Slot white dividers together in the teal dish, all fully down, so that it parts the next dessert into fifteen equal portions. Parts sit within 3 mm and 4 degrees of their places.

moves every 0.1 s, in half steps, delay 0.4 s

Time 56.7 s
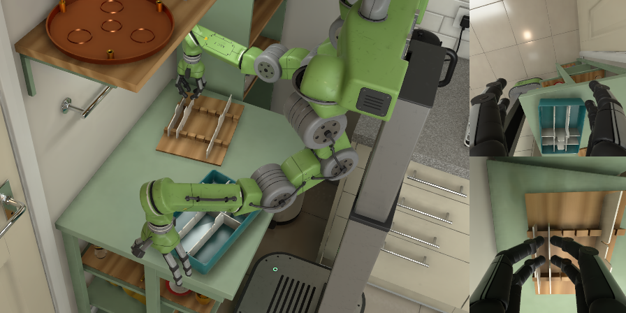C546 R490858670500600501597501475008t519488646i518512646m482512647r482488646e556787629 L482827468500600501420500559126t518574647i518426647m482426647r482574647e550785498

R503514500t500505500i500496500m500495500r500505500
Ri500495500m500495500
R503500500t500505500i500495500m500495500r500505500
Rt499500500i500498500m500499500r500502500
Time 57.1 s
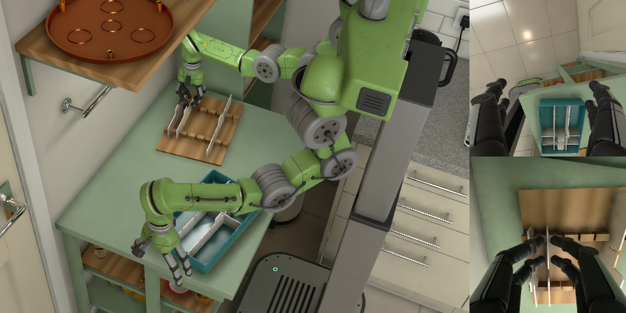C546 R491865670500600500597500475008t519488646i518512646m482512647r482488646e555787629 L482827469500600501420500559126t518574647i518426647m482426647r482574647e550785498

Rt500511495i500484492m500483492r500516492
Rt500522487i500469480m500468479r500531480
R501500498t500530479i500460468m500459467r500541468
R501498498t500529480i500461470m500460469
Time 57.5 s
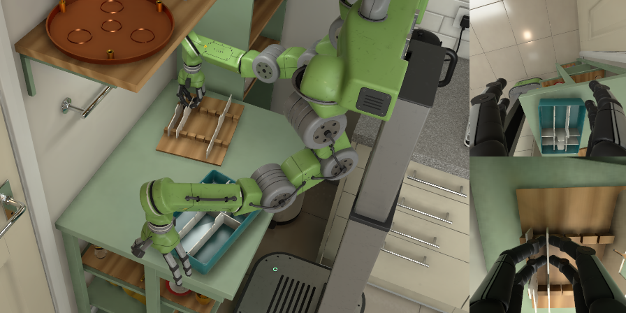C546 R491866670500600500597500475000t519492647i518509647m482508647r482492647e555788629 L482827468500600501420500559126t518574647i518426647m482426647r482574647e550785498

R503492500t500528481r500539470
R503484500
R503478500
R501472498
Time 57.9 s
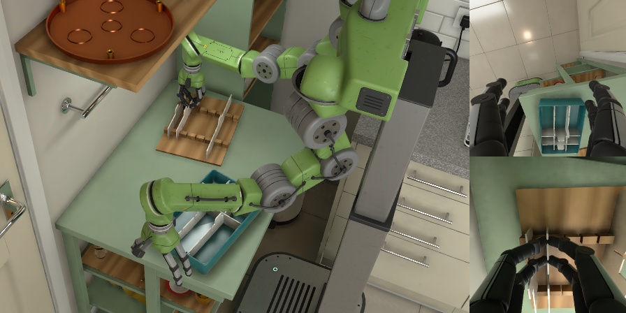C546 R491867670500600500597500475000t518494645i518506645m482506646r482494646e555788629 L482827469500600501420500559126t518574647i518426647m482426647r482574647e550785498

R501460498
R503450500
R503446500
R503446500
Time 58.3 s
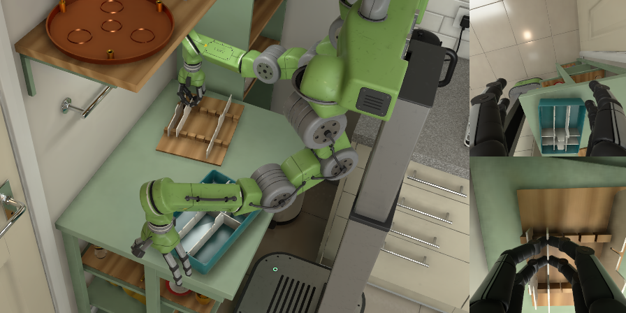C546 R491864670500600500597500475000t518494645i518506645m482506646r482494646e555788629 L482827468500600501420500559126t518574647i518426647m482426647r482574647e550785498

R500456500
R501468498
R503482500
hold
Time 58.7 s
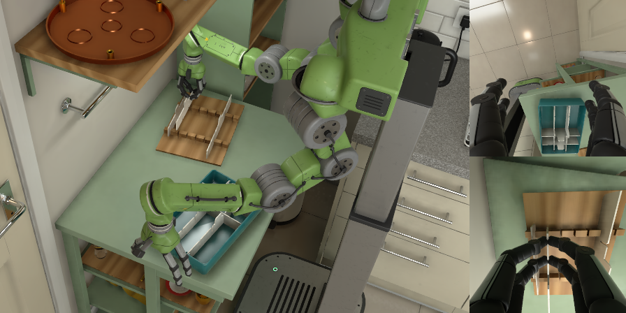C546 R491854670500600500597500475000t518494645i518506645m482506646r482494646e556786628 L482827468500600501420500559126t518574647i518426647m482426647r482574647e550785498

hold
hold
R502500487498496499500
R500500470500490497500
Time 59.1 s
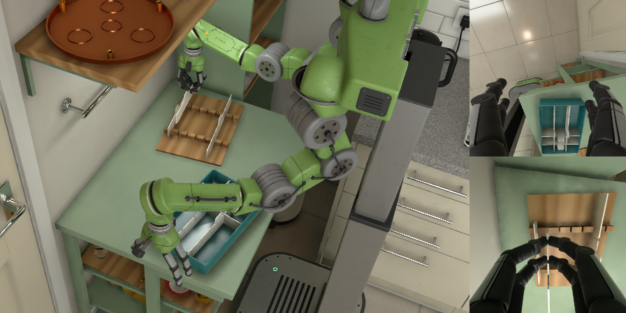C546 R491848670500600500597500475000t518494645i518506645m482506646r482494646e556785628 L482827468500600501420500559126t518574647i518426647m482426647r482574647e550785498

R502498441501482498500
R503496417500474500500
R505500401500470500500
R503498400500470500500
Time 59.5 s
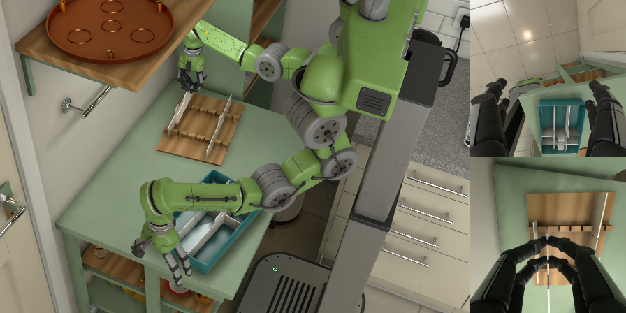C546 R491849667501600500597499478000t518494645i518506645m482506646r482494646e556785627 L482827469500600501420500559126t518574647i518426647m482426647r482574647e550785498

R503500400498470499500
R503500400497470500500
R504500398497470500500
R504500398498470499500
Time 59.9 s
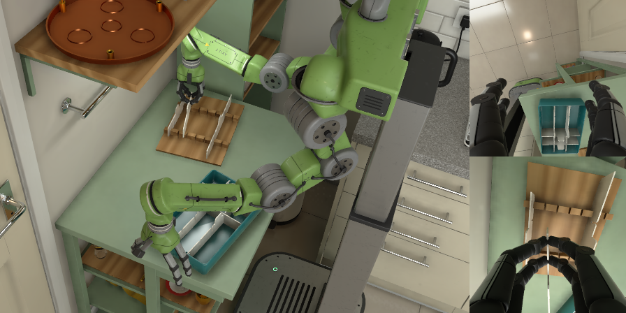C546 R491848649501600501600499497000t518494645i518506645m482506646r482494646e561790617 L482827468500600501420500559126t518574647i518426647m482426647r482574647e550785498

R504498398498470499500
R505498396498470499500
R504498395497470500500
R505500394497472500500
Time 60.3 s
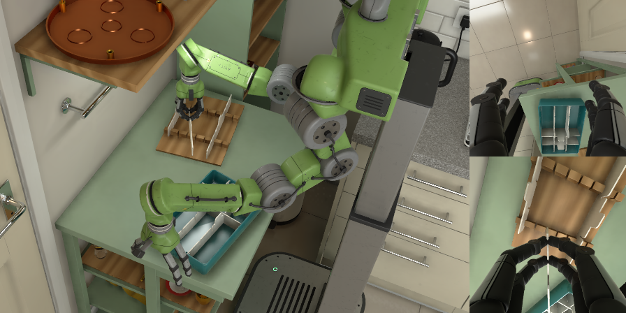C546 R491848628501600501598499518000t518494645i518506645m482506646r482494646e565792608 L482827468500600501420500559126t518574647i518426647m482426647r482574647e550785498

R504500395499472502500
R507500395500470500500
R506498392498470499500
R506498392497470500500
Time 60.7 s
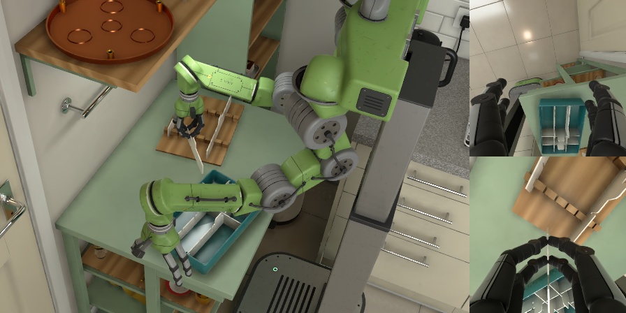C546 R491848606501600501592499539000t518494645i518506645m482506646r482494646e568793601 L482827468500600501420500559126t518574647i518426647m482426647r482574647e550785498

R506500392497470500500
R508500393497470500500
R509498392498470499500
R509498389500470500500
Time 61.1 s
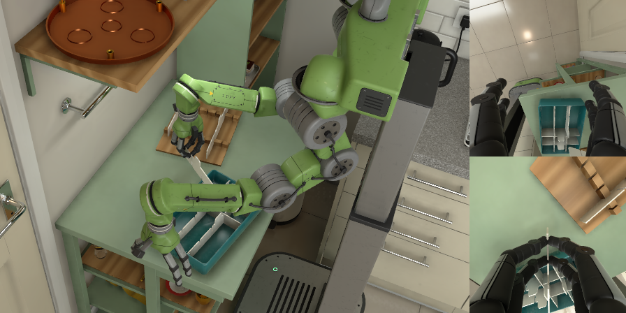C546 R492849584501600501582499557000t518494645i518506645m482506646r482494646e568793593 L482827468500600501420500559126t518574647i518426647m482426647r482574647e550785498

R509502389499470502500
R511506393497472500500
R509504419497480500500
R507500448497486500500
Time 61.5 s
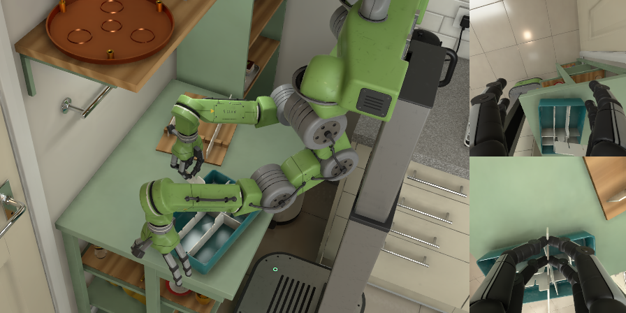C546 R493849561501600501568498574000t518494645i518506645m482506646r482494645e566792585 L482827468500600501420500559126t518574647i518426647m482426647r482574647e550785498

R504498478
hold
hold
hold
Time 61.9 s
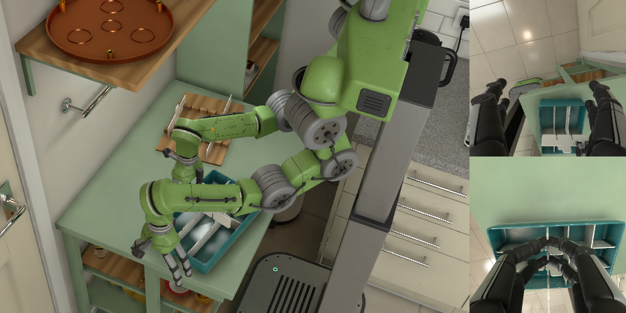C546 R495850543501600501555499583000t518494645i518506645m482506646r482494645e563790578 L482827468500600501420500559126t518574647i518426647m482426647r482574647e550785498

R502506501
R500514500499500502500
R500520500
R502520501
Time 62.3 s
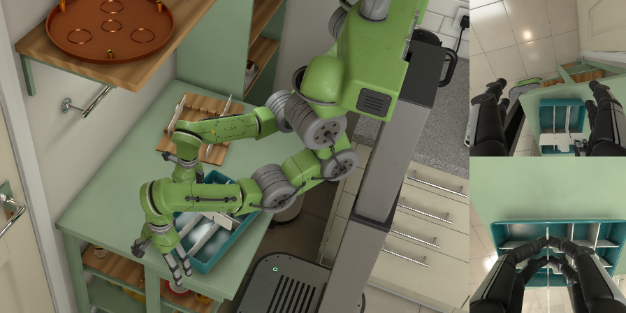C546 R495850543501600500555499584000t518494645i518506645m482506646r482494645e563790577 L482827468500600501420500559126t518574647i518426647m482426647r482574647e550785498

R503520502
R503518502499500502500
R502518501
R502518501
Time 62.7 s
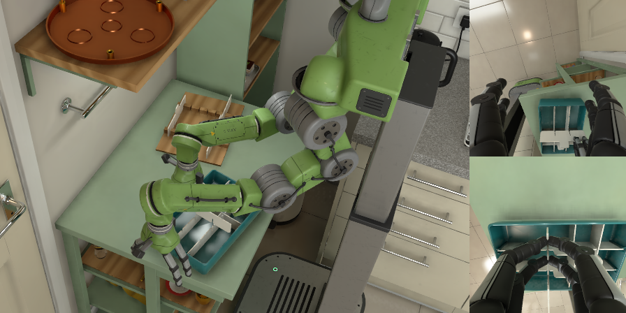C546 R494853543500600500555500584000t518494645i518506645m482506646r482494645e563792577 L482827468500600501420500559126t518574647i518426647m482426647r482574647e550785498

R502522501
R502524501
R503530502
R502530501
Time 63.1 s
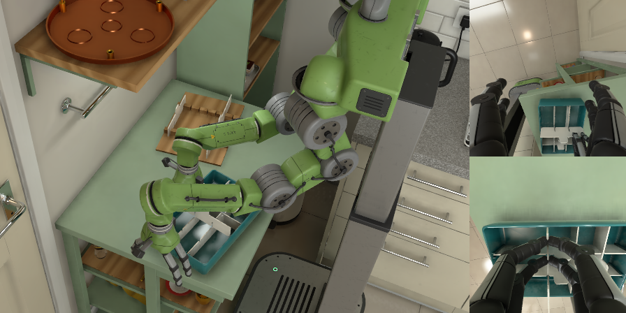C546 R494858543500600500555500584000t518494645i518506645m482506646r482494645e563793578 L482827468500600501420500559126t518574647i518426647m482426647r482574647e550785498

R502530501
R502524501
R503518502
R502510501t501521487i499469480m499468479r499531479
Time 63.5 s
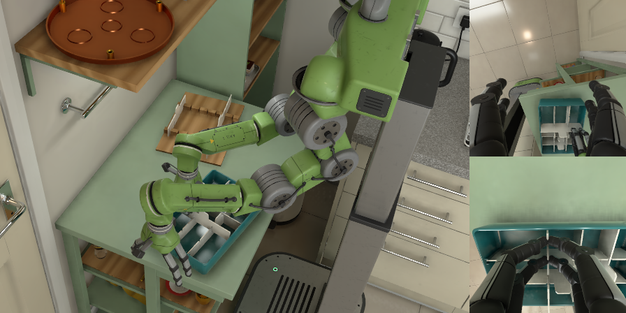C546 R494864543500600500555500584000t518494645i518506645m482506646r482494645e563794578 L482827468500600501420500559126t518574647i518426647m482426647r482574647e550785498

Rt500508497i500488495m500488495r500512495
R502500501t500499500i500500501m500501500r500499500
Rt500499500i500501500
R502500501t500498499i500501499m500501499r500499499
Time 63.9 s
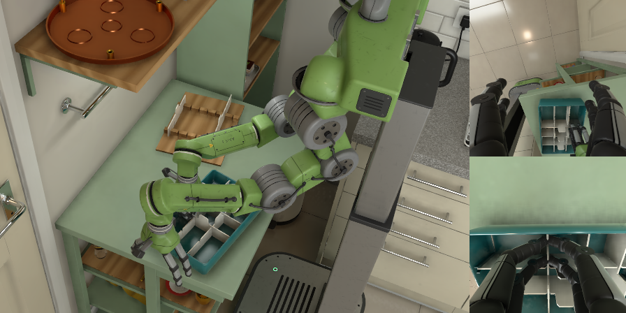C546 R494868543500600500555500584000t518494645i518507645m482506646r482494645e563795577 L482827468500600501420500559126t518574647i518426647m482426647r482574647e550785498

Rt500498499i500502499m500502499r500499499
Rm500502500r500498500
R503494502
R504476501
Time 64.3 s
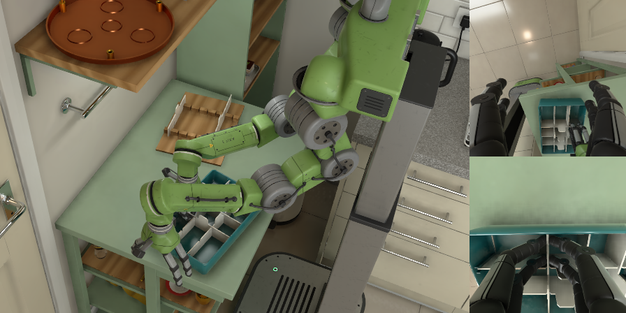C546 R494868543500600500555500584001t518492646i518509646m482508646r482492646e563795577 L482827468500600501420500559126t518574647i518426647m482426647r482574647e550785498

R502456504t500499501i500501501m500502501r500498501
R501444516501504498500t500498501i500502501
R501446536501510498500
R497464570501520498500m500501500r500499500
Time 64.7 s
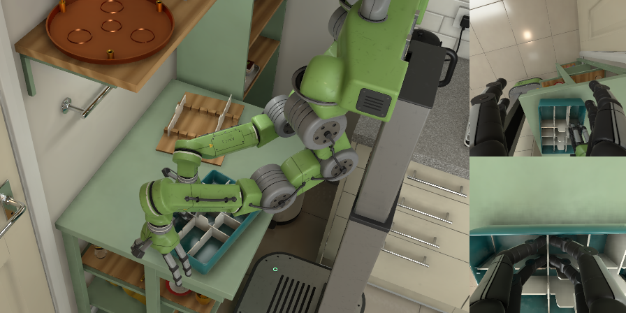C546 R494866543500600499555501584004t518490645i518510646m482510646r482490646e563795578 L482827468500600501420500559126t518574647i518426647m482426647r482574647e550785498

R493486602500528500500m500501500r500499500
R491498618500532500500
R491500618500532500500
R491498618503532500500t500499500
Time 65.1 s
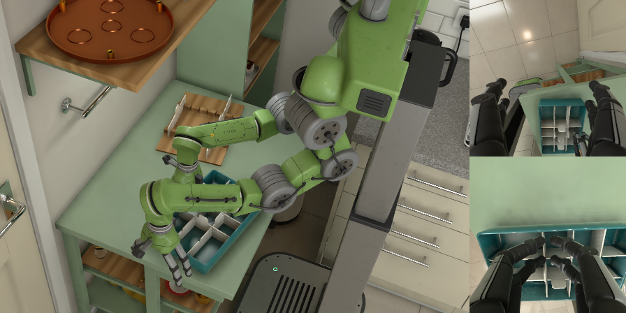C546 R494856550500600500560500580007t518488646i518512646m482512647r482488647e565794581 L482827468500600501420500559126t518574647i518426647m482426647r482574647e550785498

R492498617503534500500
R492498617503534500500
R491498618502532501500
R491498618502532501500
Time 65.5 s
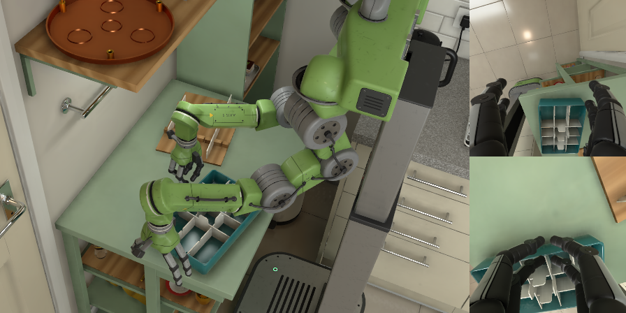C546 R491856574500600499577500564008t518488646i518512646m482512647r482488647e567796590 L482827468500600501420500559126t518574647i518426647m482426647r482574647e550785498

R491500618500532500500
R491498618500532500500
R493498620502532501500
R492498617503532500500
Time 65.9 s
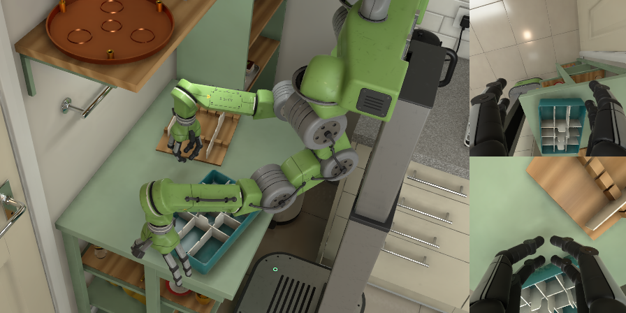C546 R489856598500600500590500544008t518487646i518512646m482512647r482488647e567796598 L482827468500600501420500559126t518574647i518426647m482426647r482574647e550785498

R492498617503534500500
R492498617502534501500
R492498617502532501500
R491498618502532501500
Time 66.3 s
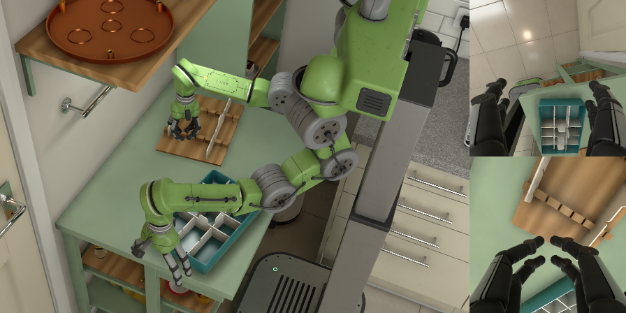C546 R487856623500600500598500522008t518487646i518512646m482512647r482488647e563794607 L482827468500600501420500559126t518574647i518426647m482426647r482574647e550785498

R491498618502532501500
R494498618501532506500
R494496611503532510500
R496498585504524511500
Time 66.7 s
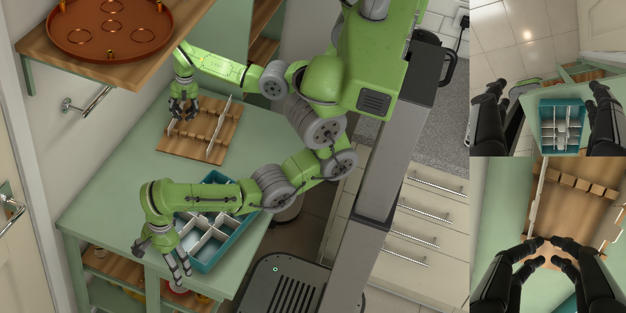C546 R485856647500600500600500499008t518487646i518512646m482512647r482488647e557790618 L482827468500600501420500559126t518574647i518426647m482426647r482574647e550785498

R497498553503516510500
R502498524
hold
R501498498
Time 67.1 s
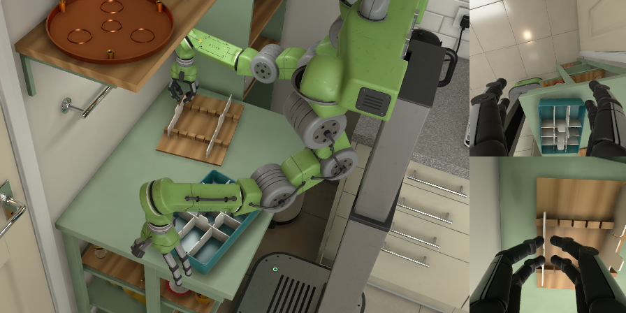C546 R483856669496600501597504478008t518487646i518512646m482512647r482488647e552785629 L482827469500600501420500559126t518574647i518426647m482426647r482574647e550785498

R501498498502500501500
hold
hold
hold
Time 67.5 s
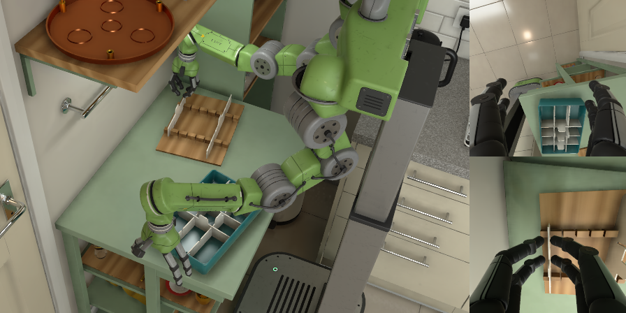C546 R483856672493600501596507474008t518487646i518512646m482512647r482488647e553785630 L482827468500600501420500559126t518574647i518426647m482426647r482574647e550785498

hold
R501498498
R501498496
hold
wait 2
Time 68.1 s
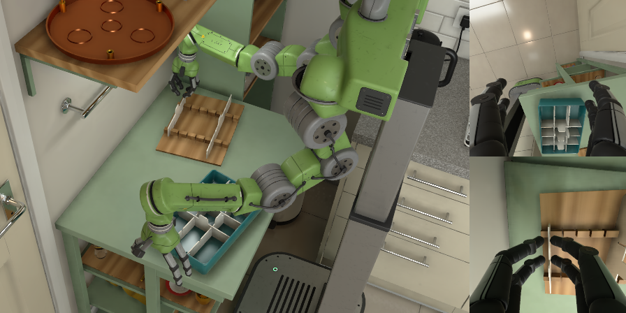C546 R483856672493600502596507474008t518487646i518512646m482512647r482488647e553785630 L482827468500600501420500559126t518574647i518426647m482426647r482574647e550785498

R500514503498500493500
R500528503497500488500
R500538503498500489500
R503538500499500494500
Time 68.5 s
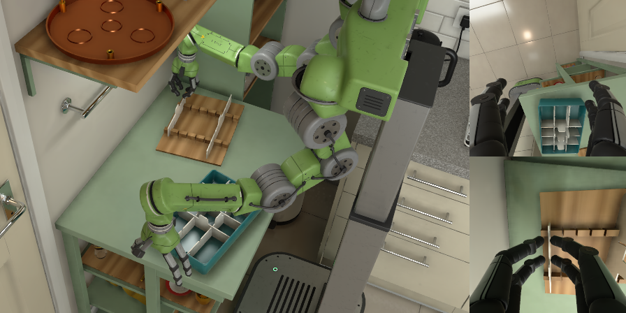C546 R483856672493600502596507474008t518487646i518512646m482512647r482488647e553785630 L482827468500600501420500559126t518574647i518426647m482426647r482574647e550785498

R503532500
R503522500t500502500i500498500m500497500r500503500
R506512499t500504500i500495500m500495500r500505500
R504506498m500495500
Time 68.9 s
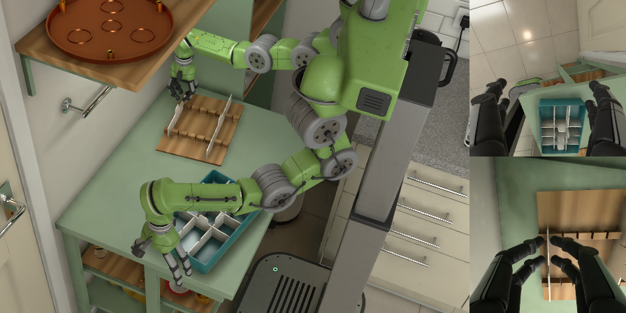C546 R483864672500600500597500474008t518487646i518512646m482512647r482488647e547780633 L482827469500600501420500559126t518574647i518426647m482426647r482574647e550785498

Rt500504501i500495500m500495500r500505500
Rt500504501i500498500m500495500r500501500
R503500500t500505498i500491496m500491496r500509496
Rt500516490i500474485m500474484r500526485
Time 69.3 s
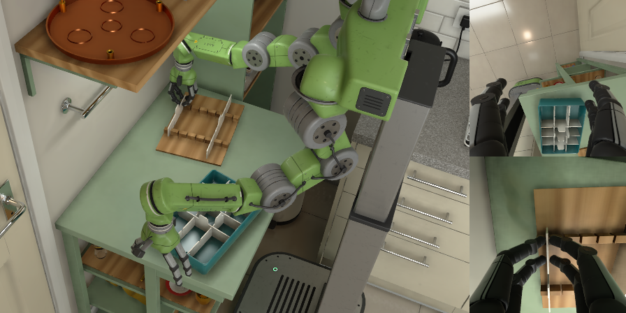C546 R483867672500600500597500474002t518491646i518509647m482509647r482491647e546780634 L482827468500600501420500559126t518574647i518426647m482426647r482574647e550785498

Rt500526482i500462472m500462471r500539472
R503498500t500528480i500460469m500460468r500541468
R503490500m500461469r500540469
R503482500t500527482i500461470
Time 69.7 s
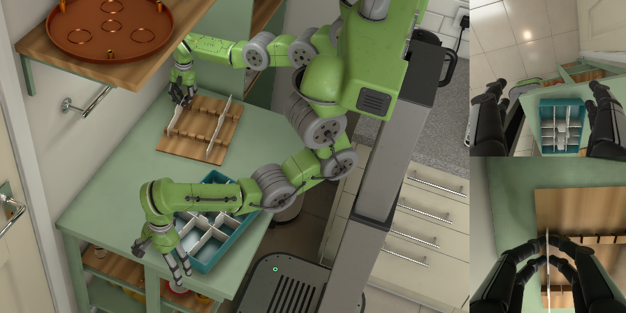C546 R483867672500600500597500474000t518493646i518506646m482506647r482493646e546779634 L482827468500600501420500559126t518574647i518426647m482426647r482574647e550785498

R503478500
R504478498500500500500
R504470498502500501500
R504462498502500504500
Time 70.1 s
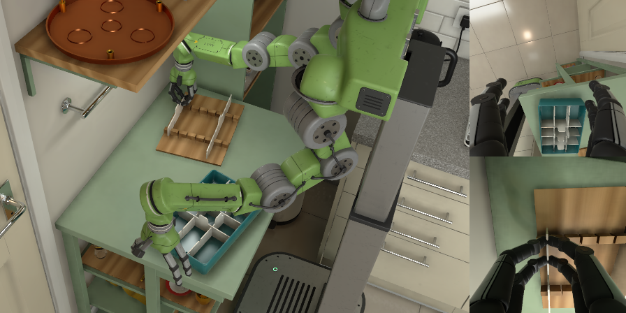C546 R483865673500600500597500475000t518494645i518506645m482506646r482494646e546780633 L482827469500600501420500559126t518574647i518426647m482426647r482574647e550785498

R504458498501500508500
R507460498501500508500
R507460498501500506500
R504460498
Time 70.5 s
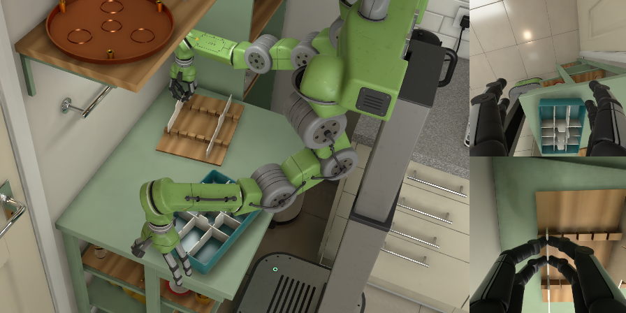C546 R483860672499600501597502474000t518494645i518506645m482506646r482494646e549782632 L482827469500600501420500559126t518574647i518426647m482426647r482574647e550785498

R502466501
R501476498
R503488500
hold
